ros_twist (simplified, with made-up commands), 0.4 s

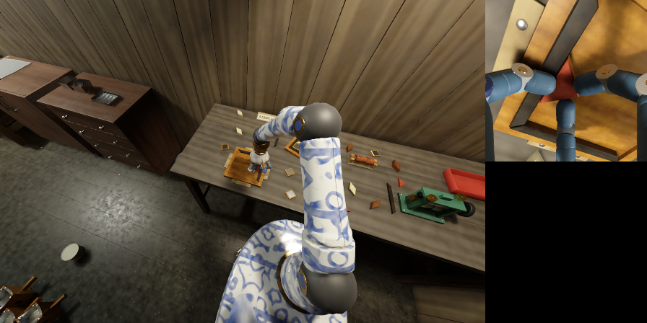R 478 259 821, 1 0 -100, -1 100 0, 19, tips 0 -19 132, 14 8 132, -15 8 132. Base. Camera 7 175 1583, 52 19 -83, 34 -94 0

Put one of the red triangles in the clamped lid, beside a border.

twist: {linear: {x: 0.000, y: 0.000, z: 0.000}, angular: {x: 0.00, y: 0.00, z: 0.00}}
gripper: {position: 0.020}
thumb: {thumb_x: 0.000, thumb_y: -0.005, thumb_z: 0.001}
index: {index_x: 0.006, index_y: 0.007, index_z: 0.003}
middle: {middle_x: -0.006, middle_y: 0.007, middle_z: 0.003}
cmd_vel: {linear: {x: 0.000, y: 0.000}, angular: {z: 0.000}}
